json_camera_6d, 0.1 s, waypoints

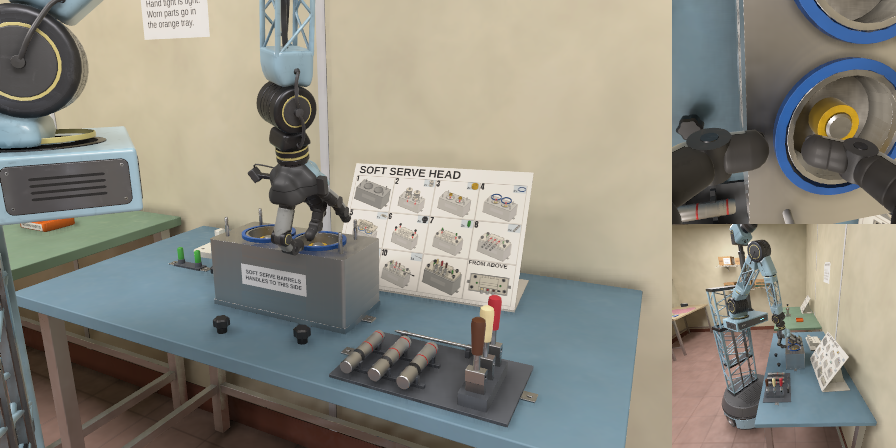R -62 38 1091, 8 87 49, 49 -46 74, 21, tips 0 -22 158, 30 116 164, 0 22 160, -30 116 164. Base. Camera 486, -3 -96 -26
{"arm": {"position": [-0.062, 0.038, 1.091], "rotation": [-0.867, -0.177, 0.466, 0.491, -0.463, 0.738], "gripper": 0.021, "thumb": [0.000, -0.022, 0.158], "index": [0.030, 0.116, 0.164], "middle": [0.000, 0.022, 0.160], "ring": [-0.030, 0.116, 0.164]}, "base": [0.000, 0.000, 0.000]}

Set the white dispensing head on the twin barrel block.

{"arm": {"position": [-0.069, 0.012, 1.100], "rotation": [-0.871, -0.169, 0.462, 0.485, -0.456, 0.746], "gripper": 0.021, "thumb": [0.000, -0.023, 0.158], "index": [0.030, 0.123, 0.158], "middle": [0.000, 0.020, 0.160], "ring": [-0.030, 0.123, 0.159]}, "base": [0.000, 0.000, 0.000]}
